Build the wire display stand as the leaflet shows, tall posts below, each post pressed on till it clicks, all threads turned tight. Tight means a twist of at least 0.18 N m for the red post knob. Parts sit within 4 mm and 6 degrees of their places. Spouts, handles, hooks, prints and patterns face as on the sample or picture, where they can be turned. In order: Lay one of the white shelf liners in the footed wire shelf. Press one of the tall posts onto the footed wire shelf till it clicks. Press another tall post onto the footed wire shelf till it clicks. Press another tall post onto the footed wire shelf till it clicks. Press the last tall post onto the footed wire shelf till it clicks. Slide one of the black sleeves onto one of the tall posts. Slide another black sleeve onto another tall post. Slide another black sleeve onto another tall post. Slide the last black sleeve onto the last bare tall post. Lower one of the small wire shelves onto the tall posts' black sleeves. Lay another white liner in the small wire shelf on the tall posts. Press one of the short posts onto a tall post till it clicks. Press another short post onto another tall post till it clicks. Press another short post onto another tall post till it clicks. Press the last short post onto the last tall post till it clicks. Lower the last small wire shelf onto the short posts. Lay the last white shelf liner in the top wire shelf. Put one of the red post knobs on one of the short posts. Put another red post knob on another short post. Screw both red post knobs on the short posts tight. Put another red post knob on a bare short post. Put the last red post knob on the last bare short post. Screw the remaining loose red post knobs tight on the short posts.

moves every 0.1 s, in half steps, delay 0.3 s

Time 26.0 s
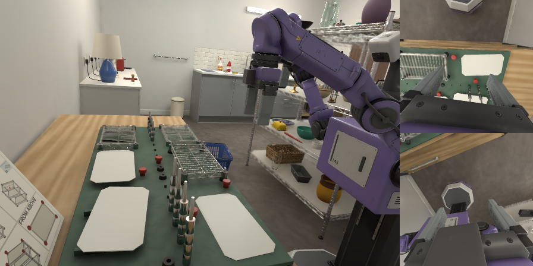C518 R580522497500600500486500599094e628509552 L541536405500600500514500401094e614523399

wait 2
Le510484497
Le516468494
R500502500e491494513 L500500500e523454492
Re488492516 Le525448493
Re488488521 Le526442494
Re487486522 Le526438494
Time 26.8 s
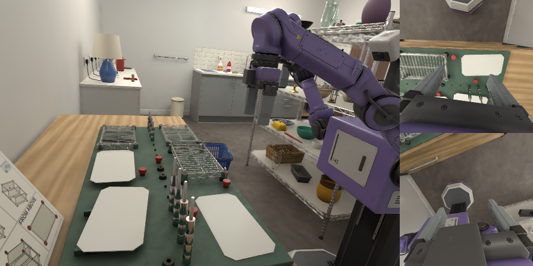C518 R580522497500600500486500599094e628508553 L541536405500600500514500401094e615521398

Re486482524 Le523434495
Re484482526 L501500498e523432495
Re483480527 Le521432495
Re483478527 Le518432498
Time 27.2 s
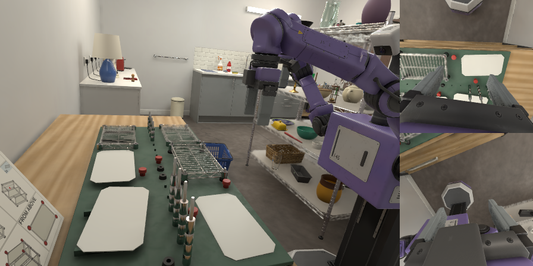C518 R580522497500600500486500599094e626507556 L541537405500600500514500401094e619512397

Re484476526 Le516432499
Re486474524 Le513434499
Re486476524 Le508436499
Re487474522 L500500500e508438499
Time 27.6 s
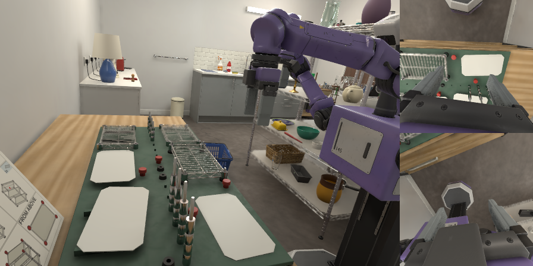C518 R580522497500600500486500599094e623503560 L541537405500600500514500401094e622501397

Re488474521 Le506440499
Re489474519 Le503442500
Re487474518 Le503444500
Re488474516 Le500444500
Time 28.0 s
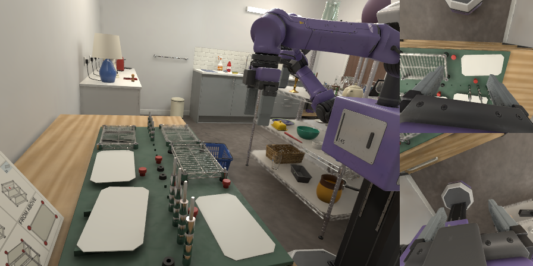C518 R580522497500600500486500599094e621499563 L541537405500600500514500401094e624490396

Re490474515 Le500448500
R500498500e492478514 Le499454502
Re493480510 L500498500e499462502
Re494484508 Le499470502
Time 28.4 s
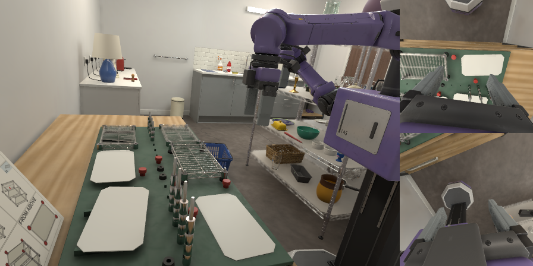C518 R580522497500600500486500599094e619495566 L541537405500600500514500401094e624481396

hold
Re498492503 Le500484500
hold
hold
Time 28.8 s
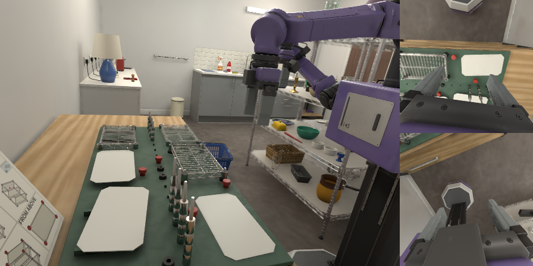C518 R580522497500600500486500599094e618491568 L541537405500600500514500401094e624474397

hold
hold
B500500499
B500500492
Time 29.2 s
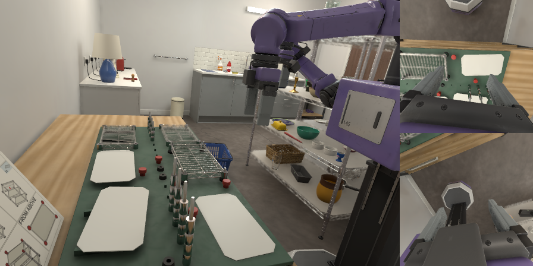C518 R580522497500600500486500599094e617490569 L541537405500600500514500401094e624472397

B500500481
B500500468
R502498504 B500500457
L501498506 B500500447
R502500504 B500500439
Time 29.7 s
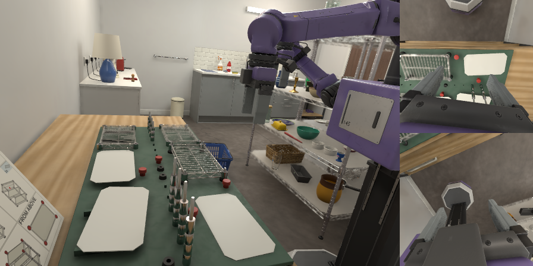C518 R581522501500600500490500599094e620490570 L539537409500600500510500401094e622472398

B500500432
B500500427
B500500424
R502498501 L500500503 B500500422
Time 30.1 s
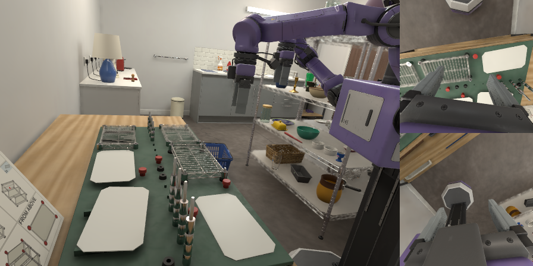C518 R590522517500600500506500600094e638490578 L532536434500600500494500400094e614472407

B500500423
B500500426
B500500430
L500498497 B500500436
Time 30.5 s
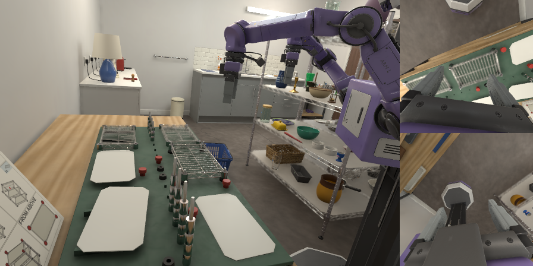C518 R605522536500600500529500596094e666490585 L530537469500600500471500404094e603472424

B500500444
R500500497 B500500454
L498500496 B500500464
B500500476
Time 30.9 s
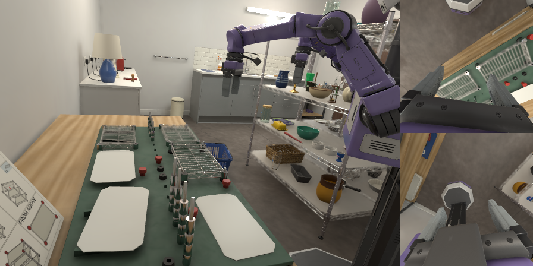C518 R622522550500600500548500588094e692490585 L535536499500600500452500412094e597472441

R497500498 L498500496 B500500488
L498500496 B503500497
B513500500
B525500501
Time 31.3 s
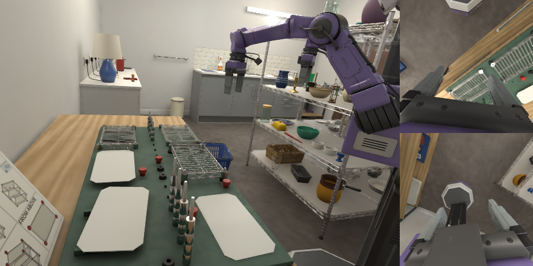C518 R631522555500600500556500583094e707490583 L540536513500600500444500417094e596472450

B537500500
B548500500
B556500500
B561500500
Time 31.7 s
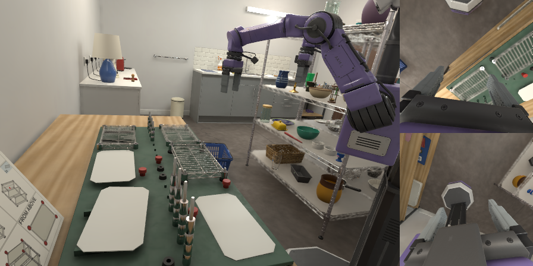C518 R626522558499600500556500583094e703490585 L534536516499600501444500417094e591472453

B563500500
B564500500
B562500500
B557500499
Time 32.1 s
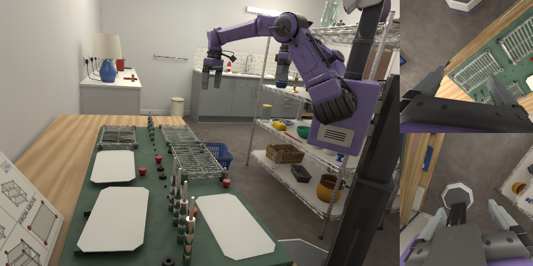C518 R605522573500600500556500583094e684490598 L513536530500600500444500417094e572472466

B549500499
B539500500
B528500500
B516500500
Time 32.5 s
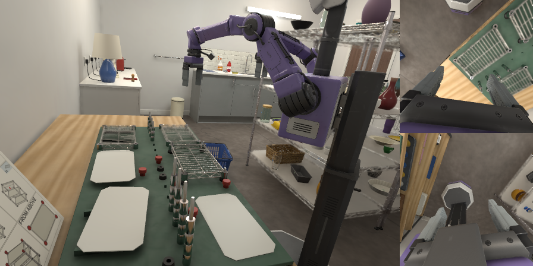C518 R583522588500600500557500582094e662490613 L491537546500600500443500418094e550472482

B505500502
B499500509
B499500520
R500498497 L501498496 B500500531
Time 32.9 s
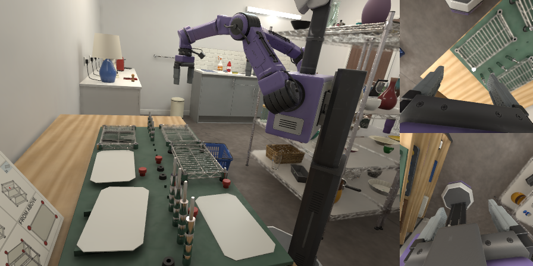C518 R574522594500600500557500582094e651490621 L483537552500600500443500418094e539472489

B500500541
R493500500 L495504497 B500500551
B500500559
R501498496 L501498496 B500500565
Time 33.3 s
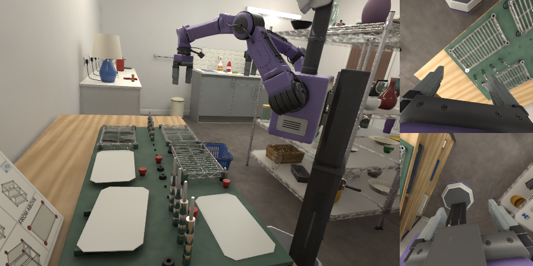C518 R569522590500600500551500586094e645490622 L481536541500600500449500414094e540472485

B500500571
B500500575
B500500578
L501500498 B500500580
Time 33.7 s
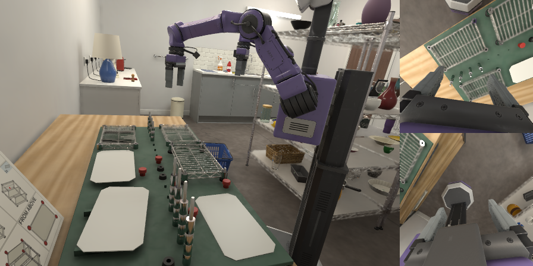C518 R553522578500600500534500594094e623490624 L475536514500600500466500406094e544472470

R501500498 B500500580
B500500578
B500500574
B500500569
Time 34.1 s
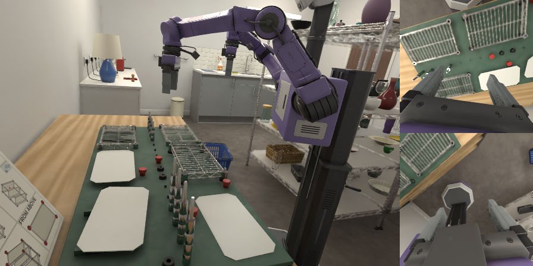C518 R536522559500600500511500599094e594490620 L475537479500600500489500401094e552472453

B500500563
B500500556
B500500547
L499500502 B500500537
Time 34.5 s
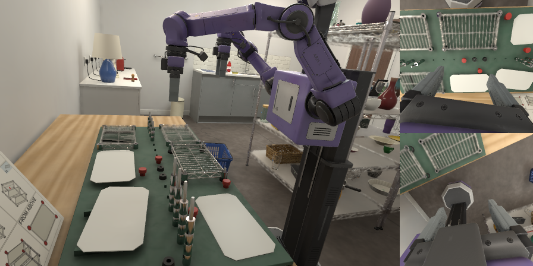C518 R525522538500600500489500599094e567490610 L483537447500600500511500401094e565472438

R500500503 B500500527
L499500504 B500500517
R501500506 L499498504
L499498504
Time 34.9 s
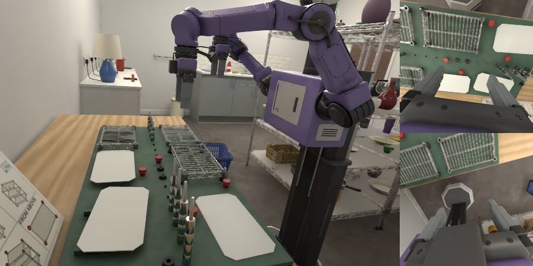C518 R521522525500600500476500597094e551490601 L491536429500600500524500403094e574472430

hold
hold
hold
hold
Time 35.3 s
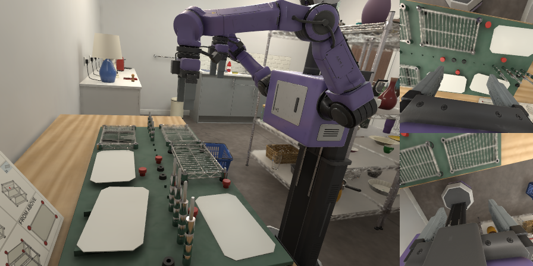C518 R520522523500600500474500597094e548490599 L492536427500600500526500403094e576472429

R494502488499496502460 L510496490
R486508475499492504460 L521492478
R470522452499484509460 L543492452
R459540430498474513460 L565494428
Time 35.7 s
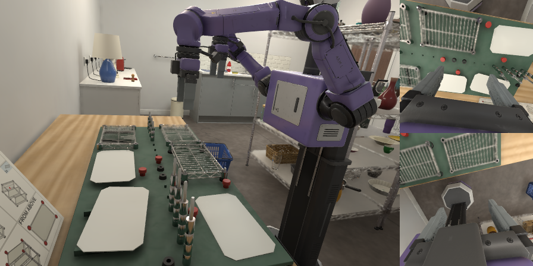C518 R520522523500600500474500597094e549490599 L492536427500600500526500403094e576472429

R449552415496466517465 L583496409
R445560408496460519500e439526445 L594498402
R446562410498458520500e440530443 L596502399
R447560416498458523500e443534445 L597504400
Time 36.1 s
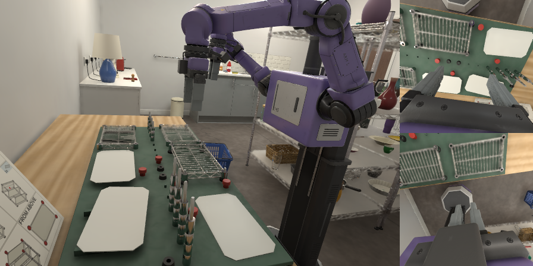C518 R515526516495600499465499594014e545490595 L500535419499600500526500403094e581469426

R449558420498458523500e449536447 L597504397
R451554424500458524500e456536452 L596504399
R458548434502462521500e462534454 L585506411
R463540445502468518500 L575508425500500497500e540488506
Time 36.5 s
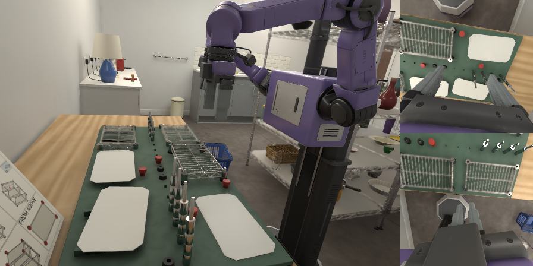C518 R506536502485599496445495583014e535494586 L515535402499600500526500403094e595463418

R467534453503472517500 L564506433e509482557
R467538453502470518500 L567502430e491482582
R462542446505466521500 L571500423e487488574
R458548438505462523500 L569500426e489494551
